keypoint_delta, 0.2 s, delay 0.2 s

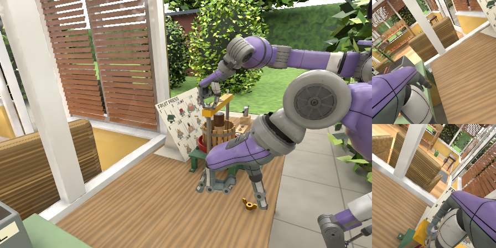R 77 230 768, 0 100 0, -88 -1 48, 13, tips 15 28 124, 15 67 125, 6 45 63, -10 43 56. L 68 267 312, 0 100 0, 91 0 -40, 71, tips 15 12 123, 15 -105 124, 6 -44 76, -10 -40 70. Base. Camera 529, -2 37 93, 100 4 0

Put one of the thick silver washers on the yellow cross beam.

R500500501495500502503500498t500499500i500501500m500499501r500499501 L509514517482501505520501495t500484501i500511501m500500498r500499496 B500500500
